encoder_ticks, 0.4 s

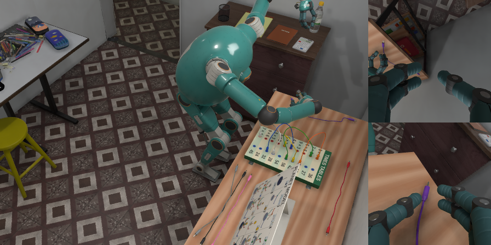R joints 101 45 -78 82 142 -64 -31, 454 60 812, -49 69 -53, 50 72 47, 22, tips 0 -20 145, 12 19 146, -12 19 146. L joints 147 131 -77 122 -62 93 89, 369 399 1079, 45 -22 -87, 50 87 4, 22, tips 0 20 146, 12 -19 147, -12 -19 146. Torso joints 357. Base. Camera 630 -1578 2193, -33 61 -72, 88 48 0
3198,2562,1166,2976,3661,1319,1698,22,0,-20,145,12,19,146,-12,19,146,3718,3537,1172,3440,1339,3106,3063,22,0,20,146,12,-19,147,-12,-19,146,357,0,0,2048

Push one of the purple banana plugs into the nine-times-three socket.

3191,2544,1161,2981,3649,1336,1701,15,0,-14,143,12,14,145,-12,16,145,3718,3537,1172,3440,1339,3105,3063,22,0,20,145,12,-19,147,-12,-20,146,357,0,0,2048
